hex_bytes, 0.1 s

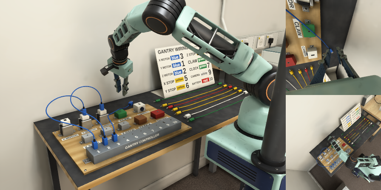R -102 408 1093, -3 89 45, -82 -28 50, 24. Base. Camera 514, 0 37 93, 100 1 0

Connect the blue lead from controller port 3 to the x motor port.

7C47C289D83F705733D34800800800
